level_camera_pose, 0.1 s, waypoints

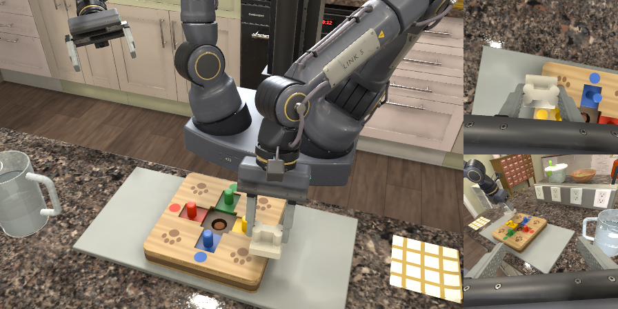R -276 406 831, 33 34 -88, -94 10 -32, 110. L 58 546 466, -8 94 -33, -97 0 23, 49. Camera 662, 0 63 78, 100 1 0
R431602458533534412406510468110 L515636366492594467403500523049

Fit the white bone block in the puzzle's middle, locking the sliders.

L501635380491594467403500526039
